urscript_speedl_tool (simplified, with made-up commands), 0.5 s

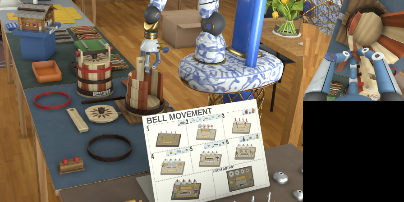R 17 735 1795, -3 100 -7, -94 -5 -34, 7, tips 0 -9 145, 15 8 147, -7 3 145. Base. Camera 899, 2 44 90, 100 -4 0

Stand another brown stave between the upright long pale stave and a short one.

speedl(in_tool([0.000, 0.000, 0.000, 0.00, 0.00, 0.00]), a=5)
rq_move(214)
set_thumb([0.000, -0.022, 0.000])
set_index([0.018, 0.012, 0.001])
set_middle([-0.020, 0.008, 0.001])
set_base([0.000, 0.000, 0.000])
